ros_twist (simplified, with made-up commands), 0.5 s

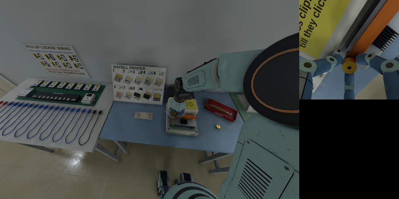R 402 89 128, 0 0 -100, -100 -4 0, 27, tips 0 -21 147, 19 11 147, -19 11 147. Base. Camera 50 217 692, 63 6 -78, 9 -100 0

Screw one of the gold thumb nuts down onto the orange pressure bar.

twist: {linear: {x: 0.000, y: 0.000, z: 0.000}, angular: {x: 0.00, y: 0.00, z: -0.44}}
gripper: {position: 0.008}
thumb: {thumb_x: 0.000, thumb_y: 0.007, thumb_z: -0.002}
index: {index_x: -0.010, index_y: -0.005, index_z: -0.001}
middle: {middle_x: 0.009, middle_y: -0.006, middle_z: -0.002}
cmd_vel: {linear: {x: 0.000, y: 0.000}, angular: {z: 0.000}}
